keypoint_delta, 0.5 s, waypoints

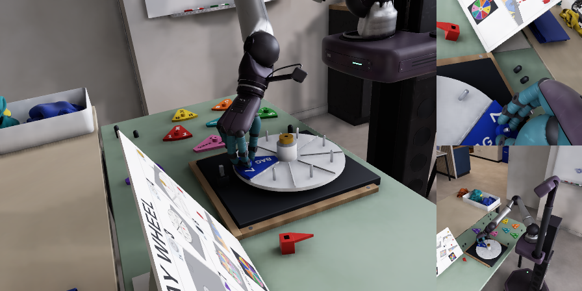R 16 381 677, 0 100 0, -61 0 -79, 11, tips 15 32 124, 24 57 125, 6 58 125, -10 43 56, -22 41 51. Base. Camera 448, -6 45 89, 99 12 0

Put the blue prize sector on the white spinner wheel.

R500498500493501492506501509t502510497i499495498m500495498r500500500l501500501 B500500500
